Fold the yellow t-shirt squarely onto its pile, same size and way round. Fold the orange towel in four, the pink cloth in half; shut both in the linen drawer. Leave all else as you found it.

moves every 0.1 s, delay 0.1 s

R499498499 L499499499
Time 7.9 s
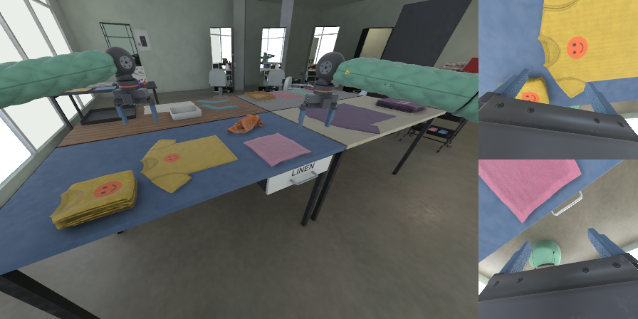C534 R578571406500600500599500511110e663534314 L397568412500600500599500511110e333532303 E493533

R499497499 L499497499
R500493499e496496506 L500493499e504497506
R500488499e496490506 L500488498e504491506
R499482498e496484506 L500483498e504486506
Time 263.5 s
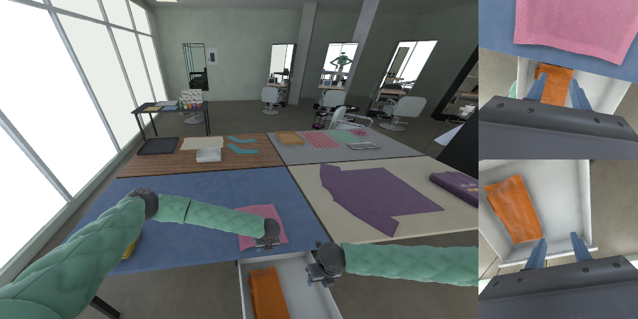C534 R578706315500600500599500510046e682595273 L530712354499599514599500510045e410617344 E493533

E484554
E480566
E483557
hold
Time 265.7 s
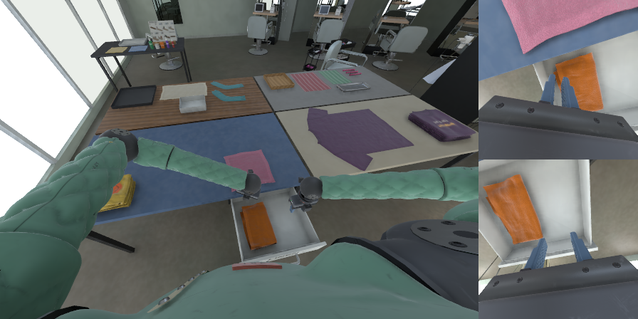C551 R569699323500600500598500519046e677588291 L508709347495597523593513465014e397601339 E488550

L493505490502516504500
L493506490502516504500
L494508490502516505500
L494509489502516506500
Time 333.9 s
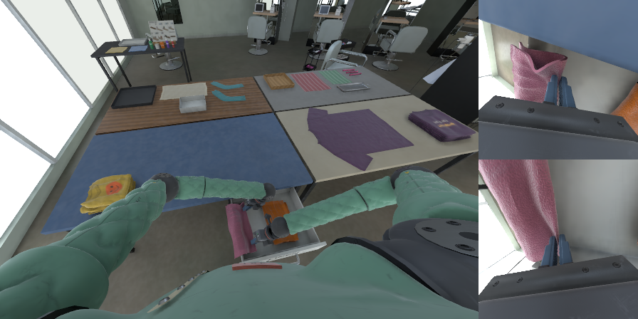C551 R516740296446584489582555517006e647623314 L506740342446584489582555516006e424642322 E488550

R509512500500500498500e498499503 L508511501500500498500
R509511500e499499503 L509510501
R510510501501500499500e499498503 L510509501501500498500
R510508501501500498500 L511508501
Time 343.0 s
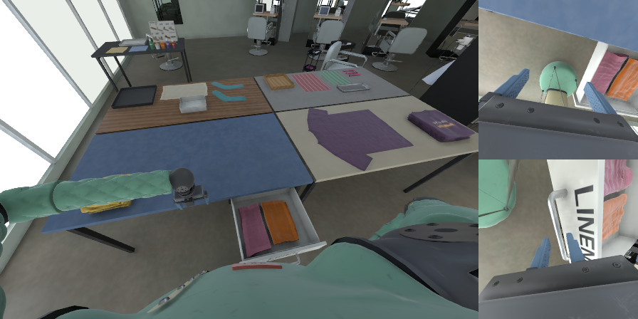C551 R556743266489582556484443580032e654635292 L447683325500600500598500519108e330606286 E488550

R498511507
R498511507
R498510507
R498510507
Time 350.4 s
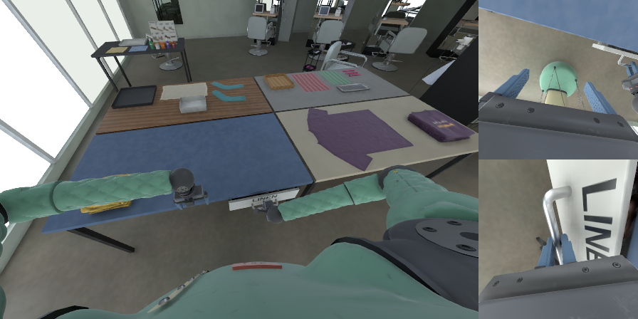C551 R540754352489583554483445582014e642628319 L447684325500600500598500519108e330606285 E488550

R496499509502500501500
R496499509
R496499509
R496499509
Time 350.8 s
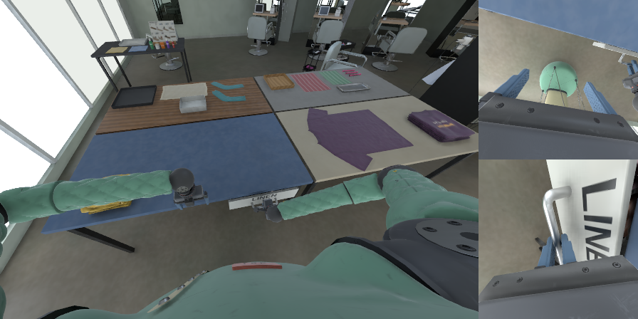C551 R539754354489583555484444581014e642628319 L447684325500600500598500519108e330606285 E488550

R496499510
R496499510
R496499509
R496499509502500501500
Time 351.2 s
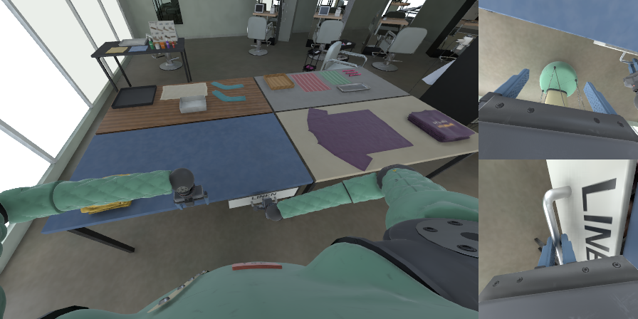C551 R539754356489583555484444581014e641628320 L447684325500600500598500519108e330606285 E488550

R496499509
R496499509
R496499509e493500507
R496499510
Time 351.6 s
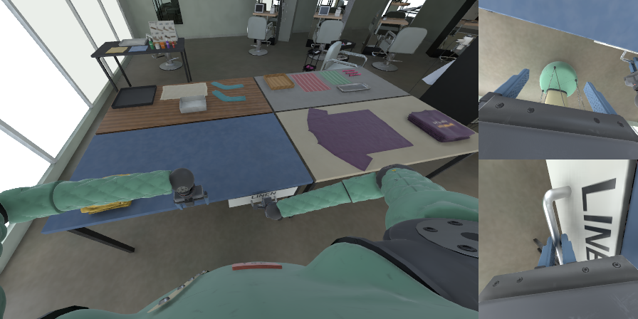C551 R539754358489583555484444581014e641628320 L447684325500600500598500519108e330606285 E488550

R496499510
R496499512
R499499499501500500500
hold
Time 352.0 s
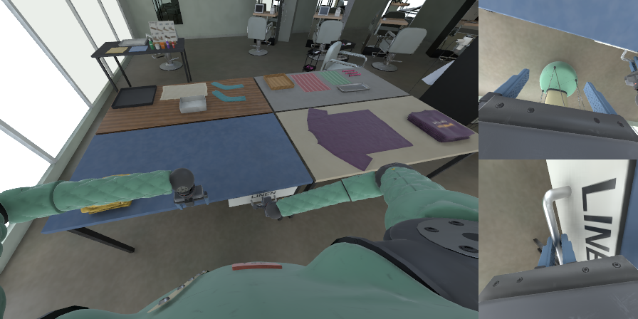C551 R538754358489583555484444581014e640627322 L447684325500600500598500519108e330606286 E488550

hold
hold
hold
hold
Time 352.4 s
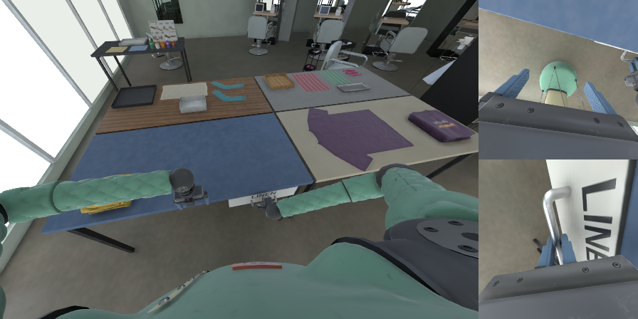C551 R539754357489582555484443581014e641627320 L447684325500600500598500519108e330606284 E488550

R498499500501500501510
hold
R498499500501500500516
hold
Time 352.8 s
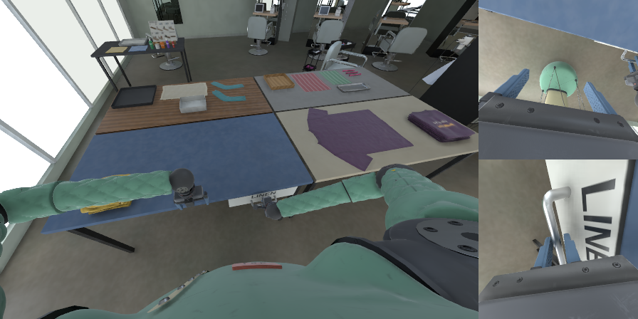C551 R538754358488582556484443581023e641628320 L447684325500600500598500519108e330606285 E488550

hold
hold
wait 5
R501498499
hold
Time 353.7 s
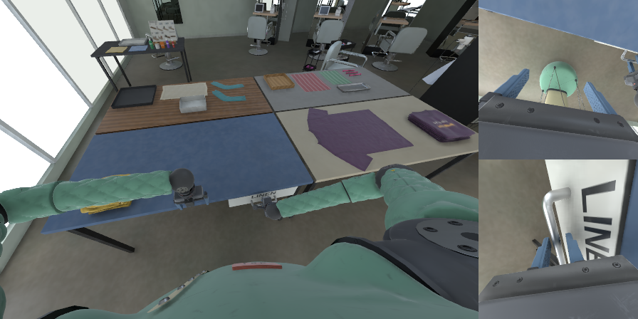C551 R538754358489582556484442580030e641628320 L447684325500600500598500519108e330606285 E488550

hold
R500494496
R501488492
R502481488
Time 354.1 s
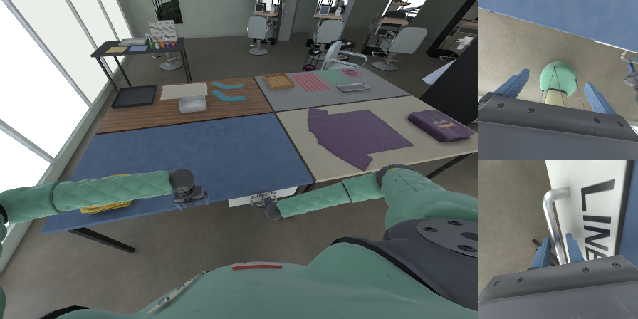C551 R538753357489582556484442580030e642627319 L447684325500600500598500519108e330606285 E488550

R503477484500500500505
R504476482e510489498
R504477481500500500515e509490498
R505478480e510491496
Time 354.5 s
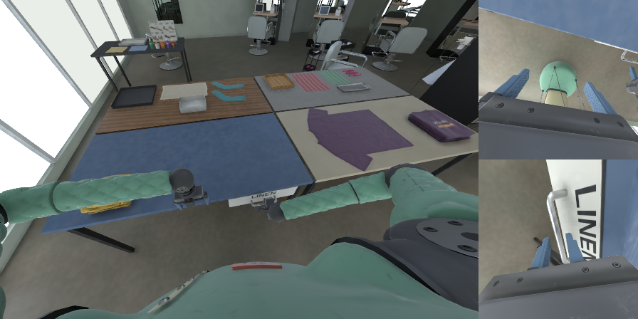C551 R540744351489582556484443580035e646623317 L447684325500600500598500519108e330606285 E488550

R505480479500500500510e510492494
R507480478e510492493
R507480478500500500512e510492493
R507480478e511492493
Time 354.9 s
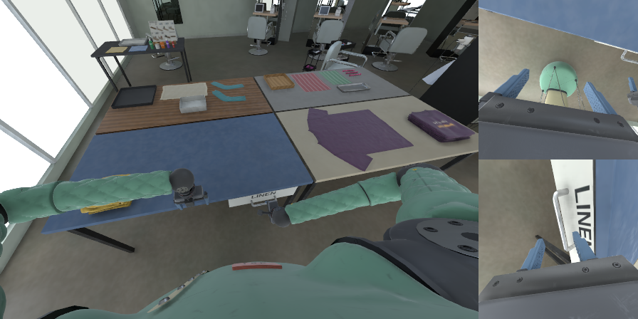C551 R542735342489582556484443580055e652619314 L447684325500600500598500519108e330606285 E488550

R506480478500500500518e510492493
R507479479e511490493
R507478480500500500516e511489493
R507478481e511489493
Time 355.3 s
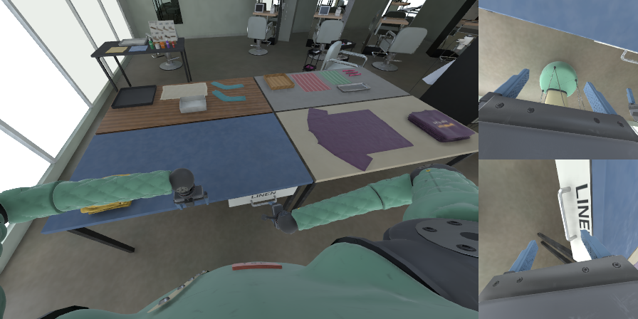C551 R545727333489582556484443580085e657615310 L447684325500600500598500519108e330606285 E488550

R507478482501500500509
R506482486
R504487489
R502493494
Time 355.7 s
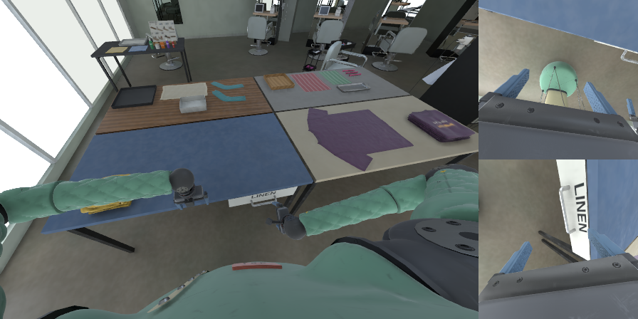C551 R548719326489582556484442580110e663610306 L447684325500600500598500519108e330606285 E488550

hold
hold
hold
R499498499
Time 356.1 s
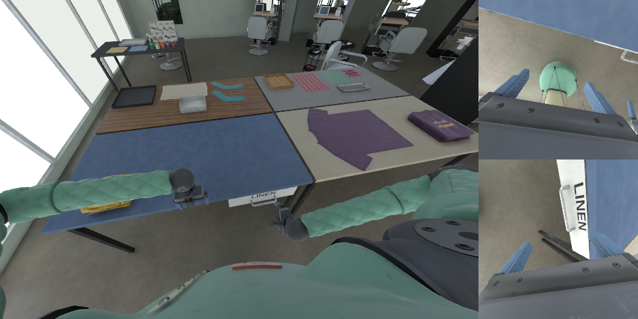C551 R549717325489582557484442580110e663610305 L447684325500600500598500519108e330606285 E488550

hold
hold
hold
hold
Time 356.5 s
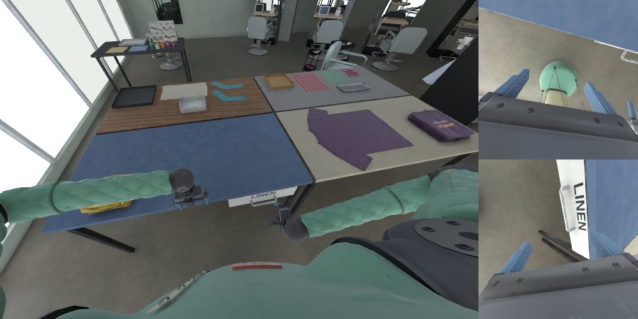C551 R549716325489582557484442580110e663610305 L447684325500600500598500519108e330606285 E488550

hold
hold
hold
hold
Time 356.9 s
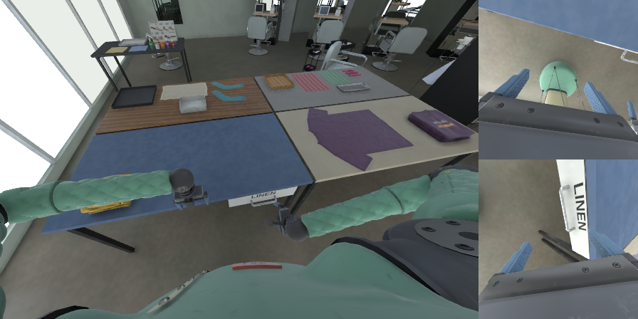C551 R549716325489582557484442580110e663610305 L447684325500600500598500519108e330606285 E488550

done
